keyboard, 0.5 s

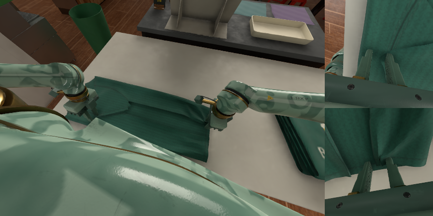R 205 465 152, 0 100 -4, 28 3 96, 28. L -318 462 185, -8 96 -26, 27 27 92, 26. Base. Head 24 64. Camera 488, 0 90 44, 100 0 0

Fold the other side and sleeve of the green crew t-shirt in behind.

R> a6 r12 s13 k1 z3 L> a3 r13 s10 k3 j1
